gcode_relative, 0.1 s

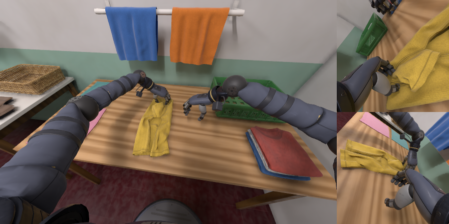R 517 -57 104, 0 3 -100, 43 90 3, 52, tips 15 14 124, 21 80 125, 4 81 125, -13 81 122, -28 83 109. L 691 131 19, 21 -3 -98, -1 100 -3, 35, tips 15 -22 125, 21 -72 125, 4 -72 125, -12 -73 122, -28 -75 109. Base. Head 8 45. Camera 131 11 500, 70 10 -71, 14 -99 0

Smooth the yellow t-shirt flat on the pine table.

T2 G91 G1 X0.0 Y-0.6 Z0.0 A0.0 B0.0 C0.0 S58.6
T2 M100 (thumb) 0.3 1.8 0.0
T2 M100 (index) 0.0 -1.8 0.0
T2 M100 (little) 0.0 -2.3 0.5
